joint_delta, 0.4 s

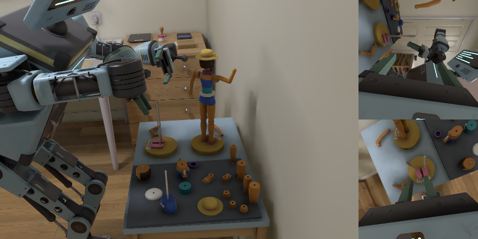R joints 128 5 -99 119 71 -93 122, 401 26 175, 42 -5 -91, -13 -99 0, 29. L joints 53 61 -22 97 149 -81 -6, 442 271 243, -12 -99 -6, -22 -4 97, 110. Torso joints 352. Base. Camera 595 -1066 741, -6 87 -49, 100 4 -5

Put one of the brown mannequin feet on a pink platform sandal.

R427469404459396554527500 L501501501502501501502500 T499
